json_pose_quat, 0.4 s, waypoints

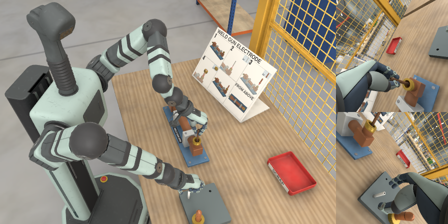R 522 -135 945, -1 -1 -100, 86 51 -1, 50, tips 13 8 104, 20 71 105, 5 70 105, -8 34 55. L 515 76 1026, -1 0 -100, -99 -17 1, 0, tips 12 -33 105, 21 -46 106, 5 -41 105, -8 -35 52. Base. Camera 580 -648 1909, -17 66 -73, 97 23 -2
{"right": {"position": [0.522, -0.135, 0.945], "rotation": [0.000, -0.497, -0.868, 0.006], "gripper": 0.050, "thumb": [0.013, 0.008, 0.104], "index": [0.020, 0.071, 0.105], "middle": [0.005, 0.070, 0.105], "ring": [-0.008, 0.034, 0.055]}, "left": {"position": [0.515, 0.076, 1.026], "rotation": [0.002, 0.765, -0.643, -0.003], "gripper": 0.000, "thumb": [0.012, -0.033, 0.105], "index": [0.021, -0.046, 0.106], "middle": [0.005, -0.041, 0.105], "ring": [-0.008, -0.035, 0.052]}, "base": [0.000, 0.000, 0.000]}

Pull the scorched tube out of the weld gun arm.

{"right": {"thumb": [0.012, 0.008, 0.104], "index": [0.020, 0.070, 0.106], "ring": [-0.009, 0.034, 0.055]}, "left": {"position": [0.514, 0.076, 1.048], "rotation": [0.002, 0.765, -0.644, -0.002], "thumb": [0.015, -0.038, 0.103], "index": [0.019, -0.041, 0.104], "middle": [0.005, -0.040, 0.104], "ring": [-0.008, -0.034, 0.052]}}
